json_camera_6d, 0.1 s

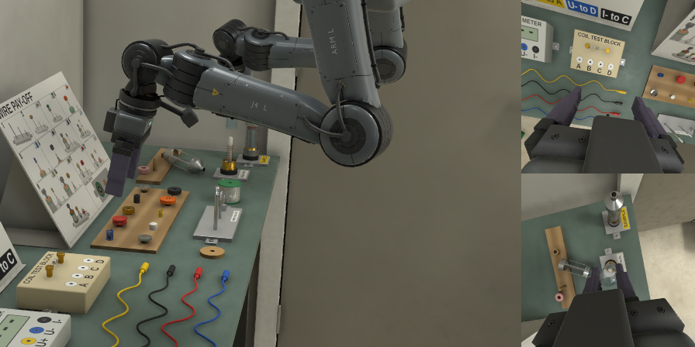R -70 -156 2150, -1 77 64, 99 9 -9, 29. L -236 9 1472, -26 92 29, 5 -28 96, 94. Base. Camera 641, 6 -96 -29
{"right": {"position": [-0.070, -0.156, 2.150], "rotation": [0.132, -0.631, 0.764, 0.991, 0.093, -0.094], "gripper": 0.029}, "left": {"position": [-0.236, 0.009, 1.472], "rotation": [-0.964, -0.263, -0.023, 0.055, -0.282, 0.958], "gripper": 0.094}, "base": [0.000, 0.000, 0.000]}

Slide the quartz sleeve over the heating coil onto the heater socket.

{"right": {"position": [-0.071, -0.145, 2.153], "rotation": [0.129, -0.631, 0.765, 0.992, 0.093, -0.091], "gripper": 0.019}, "left": {"position": [-0.236, 0.009, 1.472], "rotation": [-0.964, -0.263, -0.023, 0.054, -0.282, 0.958], "gripper": 0.094}, "base": [0.000, 0.000, 0.000]}
